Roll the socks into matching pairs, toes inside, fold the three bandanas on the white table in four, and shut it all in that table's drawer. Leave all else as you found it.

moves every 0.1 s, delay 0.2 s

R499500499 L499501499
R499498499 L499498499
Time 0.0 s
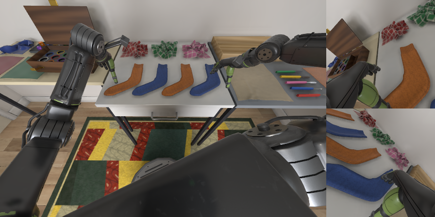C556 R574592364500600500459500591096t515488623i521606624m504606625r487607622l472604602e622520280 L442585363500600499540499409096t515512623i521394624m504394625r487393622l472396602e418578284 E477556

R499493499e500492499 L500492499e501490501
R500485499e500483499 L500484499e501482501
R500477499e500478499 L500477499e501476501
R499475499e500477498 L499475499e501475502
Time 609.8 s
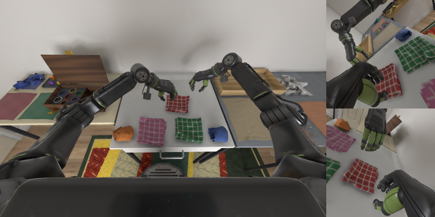C555 R553618371497600498407498536028t515525624i521569626m504568625r487568622l472571609e602580297 L507616350508599511401509487029t515475624i521431625m504431625r487432622l473429610e421587302 E500555

R504502499502513502500 L470504516498496496500
R503503499502512501500 L473505516498496496500
R503503499502511501500 L475506516499496496500
R503504498502510501500 L477507515499497497500
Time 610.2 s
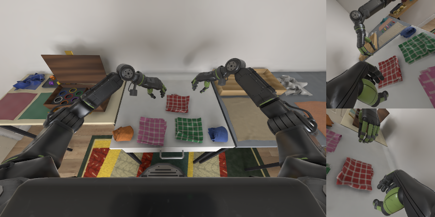C555 R555619372495600502416495554028t515525624i521569626m504568625r487568622l472571609e607582292 L494617357514599508403516481029t515475624i521431625m504431625r487432622l473429610e413588298 E500555

R502503498502510501500 L479506514499497497500
R502504498501509501500 L481506513499497497500
R501503499501507501500 L484507512499498498500
R500502499501504500500 L490505507
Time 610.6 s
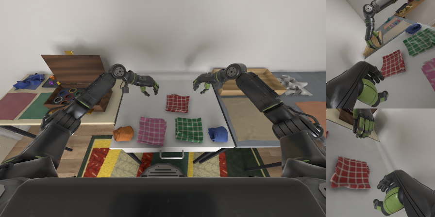C555 R556620371494600505426492566028t515525624i521569626m504568625r487568622l472571609e611583288 L484619363519598507405520476029t515475624i521431625m504431625r487432622l473429610e410588296 E500555

hold
hold
L500501499500499500500
L500501499
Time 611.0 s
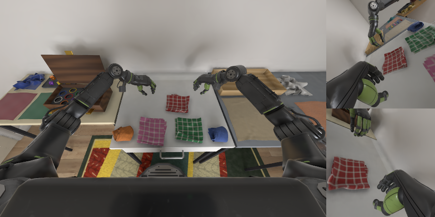C555 R556620371494600506429491570028t515525624i521569626m504568625r487568622l472571609e612584286 L481621366520598506406521474029t515475624i521431625m504431625r487432622l473429610e410589296 E500555

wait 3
R500501499
hold
R500501500
hold
hold
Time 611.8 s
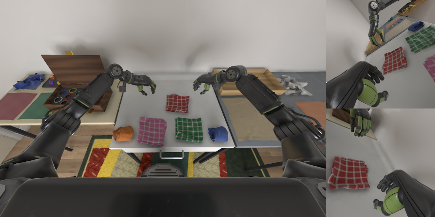C555 R556621371494600506429491570028t515525624i521569626m504568625r487568622l472571609e612584286 L481621366520598506406521474029t515475624i521431625m504431625r487432622l473429610e410589295 E500555

hold
B497500500
B490500500
B479500500
B467500501
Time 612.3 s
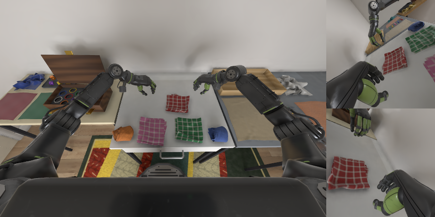C555 R556621372494600506429491570028t515525624i521569626m504568625r487568622l472571609e611584286 L481621366520598506406521473029t515475624i521431625m504431625r487432622l473429610e410589295 E500555

B456500501
B447500500
B441500500
B437500501
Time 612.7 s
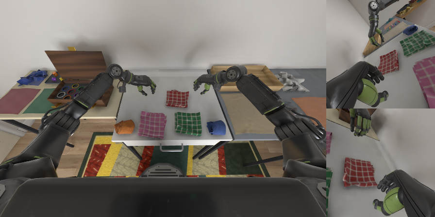C555 R556621370494600506429491570028t515525624i521569626m504568625r487568622l472571609e612583284 L481621365520598506406521474029t515475624i521431625m504431625r487432622l473429610e409589294 E500555

B434500501
B434500501
B436500501
B439500501
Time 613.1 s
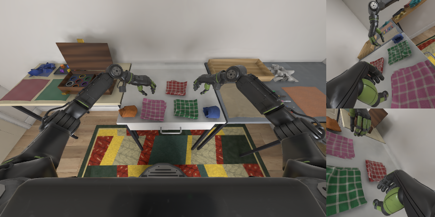C555 R556621371494600506429491570028t515525624i521569626m504568625r487568622l472571609e612583286 L481621366520598506406521473029t515475624i521431625m504431625r487432622l473429610e410589295 E500555

B445500500
B453500500
B462500500
B473500500
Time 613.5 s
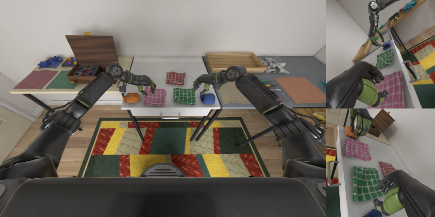C555 R556620372494600507429491570028t515525624i521569626m504568625r487568622l472571609e611584287 L481621367520598506406521474029t515475624i521431625m504431625r487432622l473429610e410589297 E500555

B485500500
hold
hold
hold
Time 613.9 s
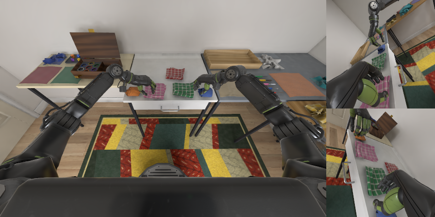C555 R556620373494600507429491570028t515525624i521569626m504568625r487568622l472571609e611584288 L481620367520598506406521474029t515475624i521431625m504431625r487432622l473429610e410589297 E500555

hold
hold
hold
hold
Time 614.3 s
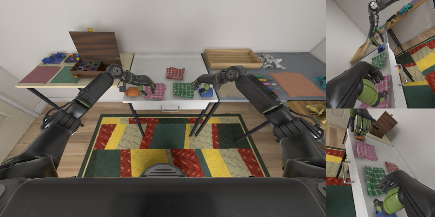C555 R556621372494600506429491570028t515525624i521569626m504568625r487568622l472571609e611584286 L481621366520598506406521473029t515475624i521431625m504431625r487432622l473429610e410589295 E500555

hold
hold
hold
R495501490502503501500t500499500m500501500r500501500
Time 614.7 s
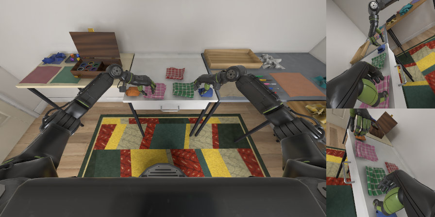C555 R556621372494600506429491570028t515525624i521569626m504568625r487568622l472571609e611584286 L481621366520598506406521473029t515475624i521431625m504431625r487432622l473429610e410589296 E500555

R491502481503505502500
R488503477504506503500
R487504477505507503500
R485506476505508503500
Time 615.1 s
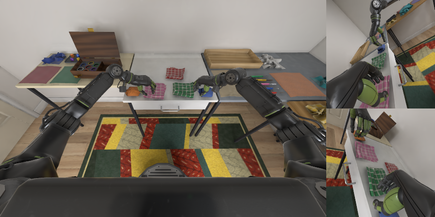C555 R554621368493599509432489572029t515525624i521569626m504569625r487569622l472571609e614584283 L481621366520598506406521474029t515475624i521431625m504431625r487432622l473429610e410589295 E500555

R484506475505509503500
R482508475505509504500
R480510476506509504500
R478511480506510505500
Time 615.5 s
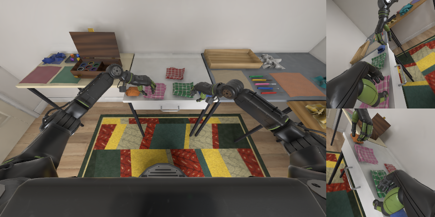C555 R549623358490598517441480579029t515525624i521569626m504569625r487569622l472571609e618588274 L481621366520598506406521473029t515475624i521431625m504431625r487432622l473429610e410589296 E500555

R476512485507512505500
R474515491508512504500
R471517495510512503500
R468520498511513502500
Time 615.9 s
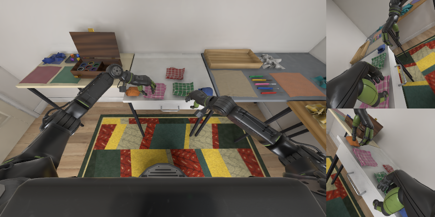C555 R539627350486595528456469584030t515525624i521569626m504569625r487569622l472571609e614598266 L481621366520598506406521474029t515475624i521431625m504431625r487432622l473429610e410589296 E500555

R465523500511513502500
R465525501511512502500
R467526501511512502500
R473526501510512502500
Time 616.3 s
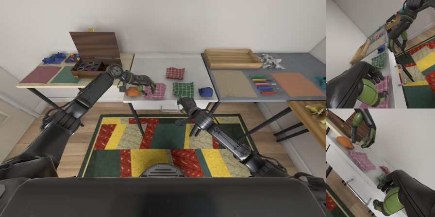C555 R526635350488589544474454585030t515525624i521569626m504569625r487569622l472571609e595616258 L481621366520598506406521474029t515475624i521431625m504431625r487432622l473429610e410589296 E500555

R478525501510511501500e455514482
R485523502509509501500e470507492
R491521503508508501500e481503499
R496519505505505501500e491500507
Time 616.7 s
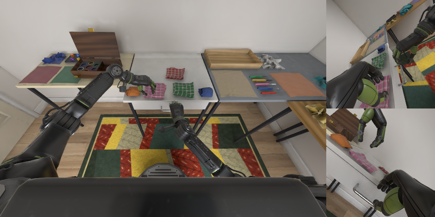C555 R514645351494581558490442581030t515525624i521569626m504569625r487569622l472571609e573627248 L481621366520598506406521474029t515475624i521431625m504431625r487432622l473429610e411589296 E500555

R499516509e497499511
R501515512e496499512
R501514512e495499511
R500509508e497500507
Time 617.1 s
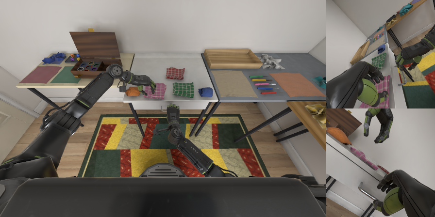C555 R512653354497577564497436577030t515525624i521569626m504569625r487569622l472571609e567627249 L481621366521598506406521474029t515475624i521431625m504431625r487432622l473429610e411589296 E500555

Re499500503
R501501499
hold
hold
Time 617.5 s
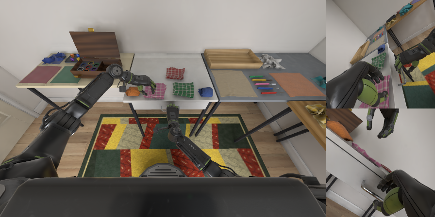C555 R511656358497577564497436577030t515525624i521569626m504569625r487569622l472571609e566627252 L481621366521598506406521474029t515475624i521431625m504431625r487432622l473429610e410589296 E500555

hold
R501501499
R502501499
hold
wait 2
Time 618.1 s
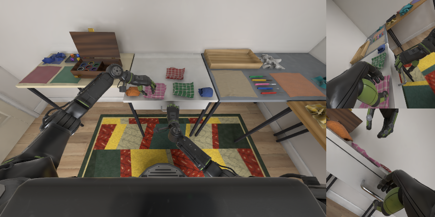C555 R512656358497577564497436577030t515525624i521569626m504569625r487569622l472571609e566627252 L481621366521598506406521473029t515475624i521431625m504431625r487432622l473429610e410589296 E500555

R500505503501501500500
R500508506
R500509508
R500509507
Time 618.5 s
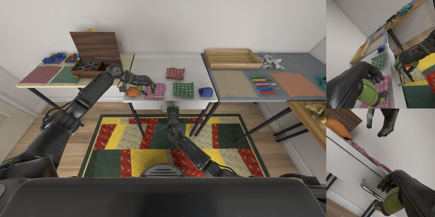C555 R512658359498576564497436576030t515525624i521569626m504569625r487569622l472571609e566627252 L481621366520598506406521474029t515475624i521431625m504431625r487432622l473429610e410589296 E500555

R500508505
R500506503
R500503502
hold
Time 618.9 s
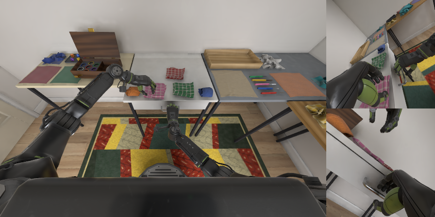C555 R512661361498576565497435576030t515525624i521569626m504569625r487569622l472571609e564627254 L481621366521598506406521474029t515475624i521431625m504431625r487432622l473429610e410589296 E500555

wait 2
R501501499t500504500i500494500m500495500r500494500l500495500
hold
Rt500504500i500494500r500494500l500495500
Rt500504500i500494500m500495500r500494500l500494500
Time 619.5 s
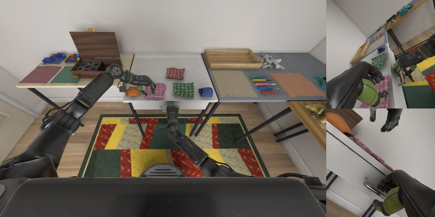C555 R512661362498576565497435576028t515525624i521568626m504568625r487568622l472570609e563627255 L481621366521598506406521474029t515475624i521431625m504431625r487432622l473429610e410589296 E500555

Ri500494500m500495500r500494500l500494500
Rt500503500i500494500m500495500r500494500l500494500
Rt500504500i500494499m500495500r500494500l500494500
Rt500504500i500494500m500495500r500494500l500494500
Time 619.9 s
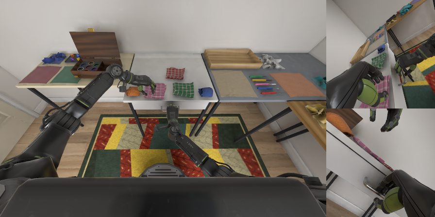C555 R512661362498576565497435576015t515530624i521559626m504562625r487560622l472562609e563627255 L481621366521598506406521474029t515475624i521431625m504431625r487432622l473429610e410589296 E500555

Rt500504500i500494500m500495500r500494500l501494500
Rt500504500i500496500m500495500r500499499
Rt500504500i500498499m500495500
Rt500501500i500497499m500498500r501498499l500498500
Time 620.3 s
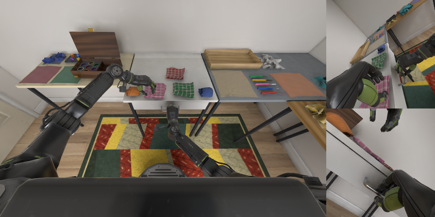C555 R512661362498576565497435576005t515534624i521554626m504556625r487554623l472555610e563627255 L481621366521598506406521474029t515475624i521431625m504431625r487432622l473429610e410589296 E500555

Rt501511496i499490496m500499498r501498499l500496500
Rt502522491i499484494m500496497r501497499
Rt504531485i498481491m500494496r500496498l501498499
Ri497483492r500497499l501497499
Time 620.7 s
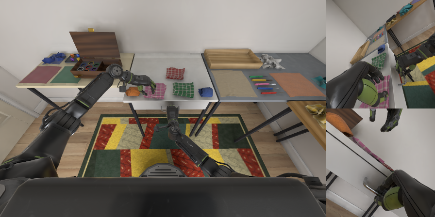C555 R512661362498576565497435576001t515536625i521552626m504552625r488553622l472552610e563627255 L481621366521598506406521474029t515475624i521431625m504431625r487432622l473429610e410589296 E500555

Rt503531486i495483492
R500500497t503529487r501497499l500497499
R500500495
R500500493
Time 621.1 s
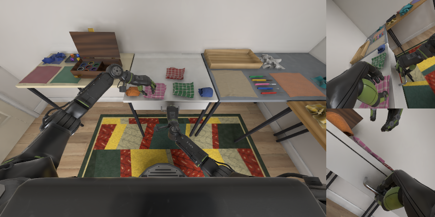C555 R512662362498576565497435576000t516538624i523549625m504549623r487552621l473551610e563627255 L481621366521598506406521474029t515475624i521431625m504431625r487432622l473429610e410589296 E500555

R500500491
R500500488
R500500486
R499500486
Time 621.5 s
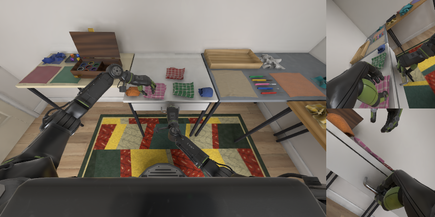C555 R512661360498576564497436576000t516538624i523550626m504549623r488552621l473551610e564627253 L481621366521598506406521474029t515475624i521431625m504431625r487432622l473429610e410589296 E500555

R499500486i496481491m501496498l502497499
R499500487
R499500488
R500500491
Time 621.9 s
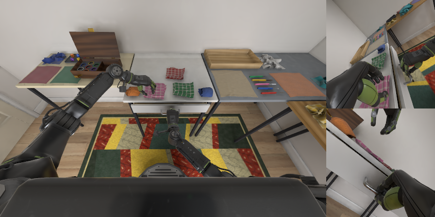C555 R512661354498576565497435576000t516538624i523550626m504549623r488552621l473551610e565628249 L481621366520598506406521474029t515475624i521431625m504431625r487432622l473429610e410589296 E500555

hold
hold
hold
R500500497499500501500l500498499
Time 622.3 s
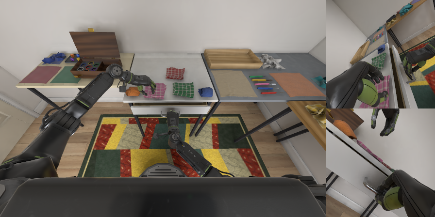C555 R512662351498576565497435576000t515538624i521550626m505549623r488552621l473551610e566628246 L481621366520598506406521474029t515475624i521431625m504431625r487432622l473429610e410589296 E500555

R500500495
R500500492498500502500
R500500489498500501500
R499500486497500501500
R499500484497500501500
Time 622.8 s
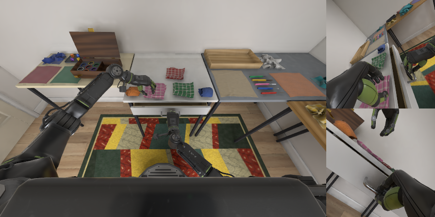C555 R512662350498578563497437577000t515538624i521550626m505549623r488552621l472552609e567628245 L481621366521598506406521474029t515475624i521431625m504431625r487432622l473429610e410589296 E500555

R499500481496500501500
R499500477495500501500
R499500473495500501500
R499500469494500500500
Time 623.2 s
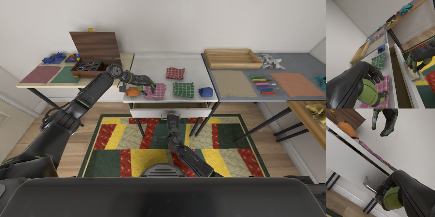C555 R512662344498580559497441580000t515538624i521550626m505549623r488552621l472552609e568628241 L481621366520598506406521474029t515475624i521431625m504431625r487432622l473429610e410589296 E500555

R498500467493500500500
R498500465493500501500
R498500464493500501500
R498500464493500501500
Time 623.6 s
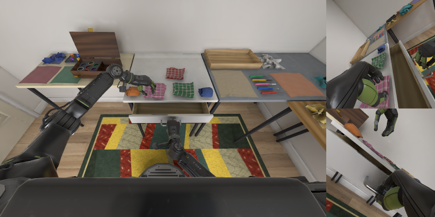C555 R512662332498585552497448585000t515538624i521550626m505549623r488552621l472551609e570627232 L481621366520598506406521474029t515475624i521431625m504431625r487432622l473429610e410589296 E500555

R498500465493500501500
R498500466493500501500
R497500469493500501500
R497500472494500501500
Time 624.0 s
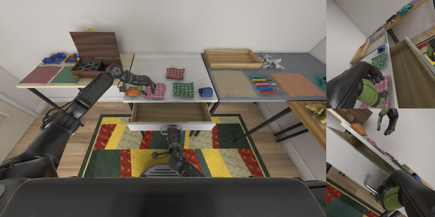C555 R512662317499590544497456590000t515538624i521550625m505549623r488551621l472552609e572625223 L481621366520598506406521474029t515475624i521431625m504431625r487432622l473429610e410589296 E500555

R497500475495499501500
R497499478496499501500
R497499482496500501500
R497499486
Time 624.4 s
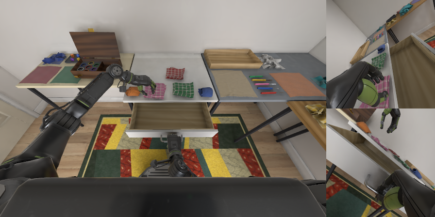C555 R512662306499593536497464593000t514538624i521550625m505548623r488551621l472552609e573623215 L481621366520598506406521474029t515475624i521431625m504431625r487432622l473429610e410589296 E500555

R497499489498500501500
R497499490498500501500
R497499492
hold
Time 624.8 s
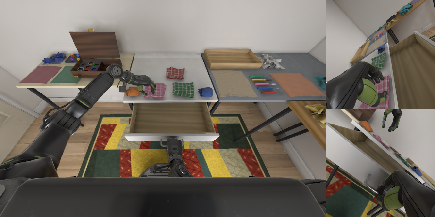C555 R512662300499595532496468595000t514538624i521549625m505548623r488551621l472552609e573622212 L481621366520598506406521474029t515475624i521431625m504431625r487432622l473429610e410589296 E500555

hold
Rt504527488i498483492
R498499499t502514495i499491496m500498499r500499500l501499500
Rt500499500i500501500m500501500r500501500l500501500
Rt500498500i500503500m500503500r500503500l500502500
